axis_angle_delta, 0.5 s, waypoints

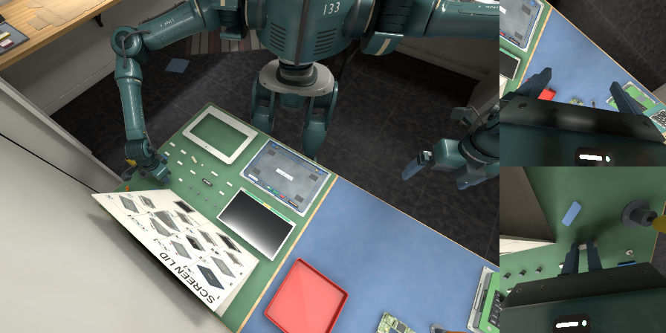R 471 -420 15, 0 0 -100, -41 -91 0, 16. L 436 368 292, 0 1 -100, 0 100 1, 110. Base. Camera 755 20 802, -45 -15 -88, -23 97 -4

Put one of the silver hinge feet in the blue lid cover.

right position: -0.1 0.5 1.6; rotation: -0.43 -0.82 0.38 0.1; gripper: 0.0
